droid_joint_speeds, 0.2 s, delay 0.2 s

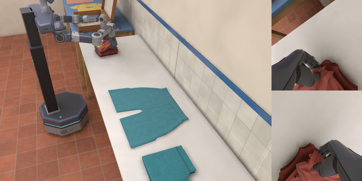R joints 22 83 -87 60 82 -85 123, 603 -93 89, 0 63 -78, 11 -77 -62, 2, tips 13 42 122, 21 58 125, 4 60 125, -13 54 121, -28 56 109. L joints 12 75 -70 55 66 -92 122, 611 48 89, -1 -63 -78, -12 -77 62, 2, tips 12 -41 123, 22 -57 125, 4 -59 126, -12 -52 122, -27 -54 109. Torso joints 541. Base. Camera -266 -2126 1226, 39 69 -62, 88 -48 1

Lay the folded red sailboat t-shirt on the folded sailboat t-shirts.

[-0.06, 0.00, -0.01, -0.09, 0.00, -0.04, 0.03, 1.00, 0.000, 0.000, 0.000, 0.000, 0.000, 0.000, 0.000, 0.000, 0.000, 0.000, 0.000, 0.000, 0.000, 0.000, 0.000, -0.07, 0.02, -0.01, -0.12, 0.00, -0.03, 0.02, 1.00, 0.000, 0.000, 0.000, 0.000, 0.000, 0.000, 0.000, 0.000, 0.000, 0.000, 0.007, 0.001, 0.000, 0.000, 0.000, 0.000, 0.000, 0.000, 0.00]
